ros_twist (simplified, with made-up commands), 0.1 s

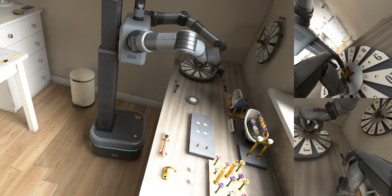R 595 -83 877, 1 0 -100, 82 57 0, 21, tips 17 20 108, 26 72 109, 6 44 75, -13 40 67. L 552 171 826, 1 0 -100, 99 -15 1, 17, tips 17 -24 107, 26 -69 110, 6 -44 64, -13 -41 58. Base. Camera 118 -1282 1530, 4 80 -60, 99 5 15

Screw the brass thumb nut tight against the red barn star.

right_twist: {linear: {x: 0.000, y: 0.000, z: 0.000}, angular: {x: 0.00, y: 0.00, z: 0.00}}
right_gripper: {position: 0.022}
right_thumb: {thumb_x: 0.000, thumb_y: 0.000, thumb_z: 0.000}
right_index: {index_x: 0.000, index_y: 0.000, index_z: 0.000}
right_middle: {middle_x: 0.000, middle_y: 0.000, middle_z: 0.000}
right_ring: {ring_x: 0.000, ring_y: 0.000, ring_z: 0.000}
left_twist: {linear: {x: 0.014, y: -0.002, z: 0.002}, angular: {x: 0.01, y: 0.04, z: 1.99}}
left_gripper: {position: 0.019}
left_thumb: {thumb_x: 0.000, thumb_y: 0.000, thumb_z: 0.000}
left_index: {index_x: 0.000, index_y: 0.000, index_z: 0.000}
left_middle: {middle_x: 0.000, middle_y: 0.004, middle_z: 0.019}
left_ring: {ring_x: 0.001, ring_y: 0.014, ring_z: 0.019}
cmd_vel: {linear: {x: 0.000, y: 0.000}, angular: {z: 0.00}}
